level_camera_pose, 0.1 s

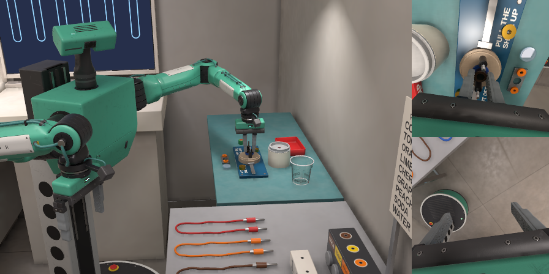R -286 557 877, 0 100 0, -38 0 -92, 110. L 156 750 1687, 0 100 0, -100 0 -3, 22. Base. Camera 812, -1 38 92, 100 2 0
R428639469500600500462500408110 L539687672500600500400500497022 B500500500

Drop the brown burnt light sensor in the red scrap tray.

L539683672500600500400500497000
